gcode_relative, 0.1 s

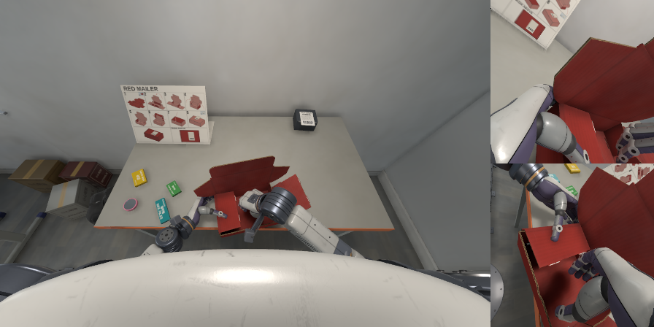R 310 -26 887, -6 -15 -99, 65 75 -15, 56, tips 15 8 126, 21 79 125, 4 80 125, -13 82 122, -28 84 109. L 365 96 862, 27 -93 -26, -95 -31 11, 96, tips 14 17 120, 21 -105 124, 4 -106 125, -12 -107 121, -28 -104 102. Base. Head 0 56. Camera 121 0 1496, 56 0 -83, 0 -100 0

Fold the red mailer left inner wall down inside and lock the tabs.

T1 G91 G1 X0.8 Y4.1 Z3.2 A1.7 B-1.8 C2.8 S54.0
T1 M100 (thumb) 0.0 2.4 0.3
T1 M100 (index) -0.1 -2.6 0.0
T1 M100 (middle) 0.0 -1.4 -0.1
